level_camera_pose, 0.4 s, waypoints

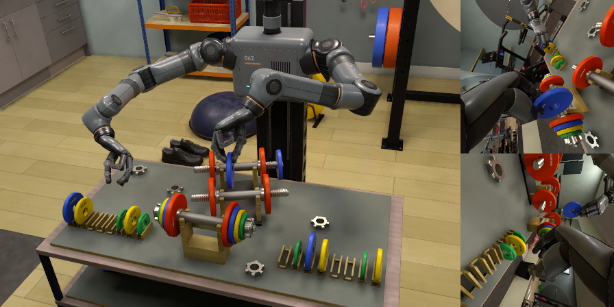R -405 813 1188, -18 63 -76, 97 1 -22, 24, tips 17 27 123, 25 67 125, 6 67 125, -13 40 67. L -42 676 1066, -6 86 -51, 99 1 -11, 6, tips 17 -36 123, 25 -59 125, 6 -59 124, -14 -42 56. Base. Camera 1727, -3 53 85, 100 6 0
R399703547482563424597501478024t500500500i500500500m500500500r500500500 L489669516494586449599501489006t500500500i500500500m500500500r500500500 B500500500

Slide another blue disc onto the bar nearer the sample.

R364709549474550417595499470023t500500501m500501500r500500501 L457672533498588453600501496000t506463479i498521490m500519489r500501500
